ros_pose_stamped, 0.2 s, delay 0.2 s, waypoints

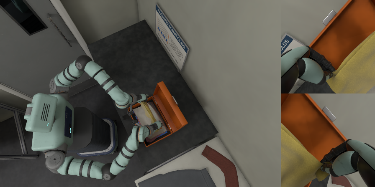R 669 -91 258, 11 4 -99, 93 35 12, 0, tips 12 37 104, 19 47 106, 4 45 106. L 604 78 257, 11 4 -99, -93 -36 -12, 0, tips 8 -40 101, 17 -44 104, 3 -53 104. Base. Camera 627 -246 1319, -3 33 -94, 99 -10 -7
right_pose: {position: {x: 0.6690, y: -0.0908, z: 0.2580}, orientation: {x: 0.569, y: 0.820, z: 0.048, w: 0.036}}
right_gripper: {position: 0.0000}
right_thumb: {thumb_x: 0.0123, thumb_y: 0.0372, thumb_z: 0.1036}
right_index: {index_x: 0.0194, index_y: 0.0466, index_z: 0.1057}
right_middle: {middle_x: 0.0037, middle_y: 0.0452, middle_z: 0.1056}
left_pose: {position: {x: 0.6044, y: 0.0779, z: 0.2572}, orientation: {x: -0.824, y: 0.563, z: -0.034, w: 0.049}}
left_gripper: {position: 0.0000}
left_thumb: {thumb_x: 0.0080, thumb_y: -0.0403, thumb_z: 0.1009}
left_index: {index_x: 0.0173, index_y: -0.0443, index_z: 0.1040}
left_middle: {middle_x: 0.0031, middle_y: -0.0532, middle_z: 0.1041}
base: {forward: 0.0000, left: 0.0000, turn_left: 0.000}

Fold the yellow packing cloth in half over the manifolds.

right_pose: {position: {x: 0.6853, y: -0.0827, z: 0.2564}, orientation: {x: 0.562, y: 0.826, z: 0.036, w: 0.028}}
right_thumb: {thumb_x: 0.0147, thumb_y: 0.0538, thumb_z: 0.0956}
right_index: {index_x: 0.0167, index_y: 0.0327, index_z: 0.0992}
right_middle: {middle_x: 0.0037, middle_y: 0.0386, middle_z: 0.1016}
left_pose: {position: {x: 0.6211, y: 0.0856, z: 0.2569}, orientation: {x: -0.824, y: 0.564, z: -0.030, w: 0.047}}
left_thumb: {thumb_x: 0.0161, thumb_y: -0.0585, thumb_z: 0.0909}
left_index: {index_x: 0.0167, index_y: -0.0297, index_z: 0.0963}
left_middle: {middle_x: 0.0036, middle_y: -0.0466, middle_z: 0.1013}
base: {forward: 0.0003, left: -0.0002, turn_left: -0.001}
